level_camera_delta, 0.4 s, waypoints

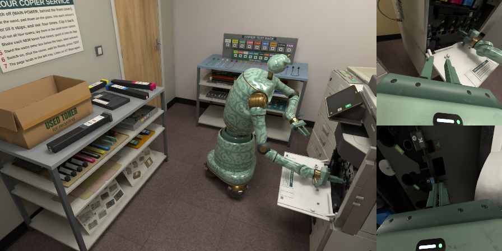R 945 1030 1079, 92 2 -40, -2 100 1, 4. L 896 953 1494, 42 35 -84, -90 0 -45, 28. Base. Camera 1629, 0 50 86, 100 0 0

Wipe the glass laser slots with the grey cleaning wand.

R469502514501500503496 L501501500500500500500 B500500501
